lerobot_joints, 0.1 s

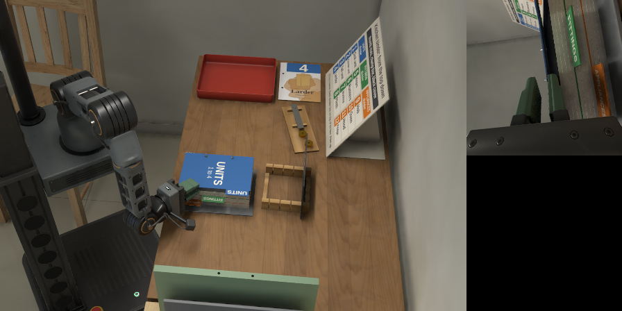R joints 85 57 118 -101 -85 -90, 269 -294 94, 96 27 -10, -7 -10 -99, 13. Torso joints 519. Base. Camera -187 -1383 1464, 33 61 -73, 88 -48 0
{"j1.pos": 85.2, "j2.pos": 56.8, "j3.pos": 118.3, "j4.pos": -101.3, "j5.pos": -85.4, "j6.pos": -89.8, "grip.pos": 14, "t1.pos": 519.2, "forward.pos": 0.0, "left.pos": 0.0, "turn_left.pos": 0.0}

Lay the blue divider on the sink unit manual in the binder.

{"j1.pos": 87.1, "j2.pos": 57.3, "j3.pos": 115.4, "j4.pos": -103.4, "j5.pos": -86.1, "j6.pos": -87.6, "grip.pos": 14, "t1.pos": 519.2, "forward.pos": -0.1, "left.pos": 0.0, "turn_left.pos": 0.0}
